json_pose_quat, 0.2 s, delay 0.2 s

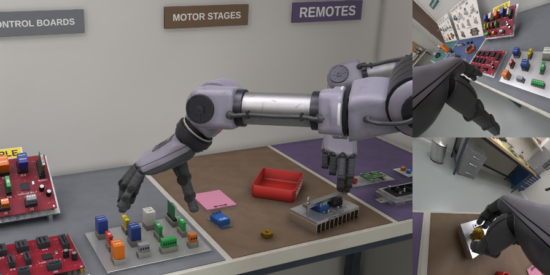R 278 -415 943, -1 -1 -100, 5 100 -1, 36, tips 15 21 124, 23 72 125, 5 72 125, -11 40 66, -27 37 59. L 622 -17 1035, 0 0 -100, -100 0 0, 96, tips 15 12 123, 26 -105 124, 5 -106 125, -16 -106 122, -40 -102 103. Base. Camera 386 926 1483, 16 -94 -32, -99 -17 2
{"right": {"position": [0.278, -0.415, 0.943], "rotation": [0.004, -0.023, -1.000, 0.006], "gripper": 0.036, "thumb": [0.015, 0.021, 0.124], "index": [0.023, 0.072, 0.125], "middle": [0.005, 0.072, 0.125], "ring": [-0.011, 0.040, 0.066], "little": [-0.027, 0.037, 0.059]}, "left": {"position": [0.622, -0.017, 1.035], "rotation": [0.001, 0.707, -0.707, 0.000], "gripper": 0.096, "thumb": [0.015, 0.012, 0.123], "index": [0.026, -0.105, 0.124], "middle": [0.005, -0.106, 0.125], "ring": [-0.016, -0.106, 0.122], "little": [-0.040, -0.102, 0.103]}, "base": [0.000, 0.000, 0.000]}

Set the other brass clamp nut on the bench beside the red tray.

{"right": {"position": [0.279, -0.413, 0.943], "rotation": [0.003, -0.461, -0.888, 0.001], "ring": [-0.012, 0.040, 0.065]}, "left": {"position": [0.622, -0.017, 1.036], "rotation": [0.000, 0.707, -0.707, 0.000]}}
